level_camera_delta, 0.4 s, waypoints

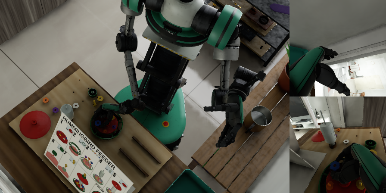R -69 1559 619, -50 67 -55, -75 -1 66, 17, tips 15 24 124, 15 69 125, 7 43 74, -10 40 66, -21 39 59. L 313 955 378, -87 -10 -48, -43 -31 85, 96, tips 15 12 123, 21 -106 124, 4 -106 125, -13 -107 122, -28 -104 102. Base. Camera 1628, 9 89 44, 100 -10 0

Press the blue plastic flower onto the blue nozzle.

R500500500500500500483t501511497i501489497m500500498r500500499l500500499 L500500500
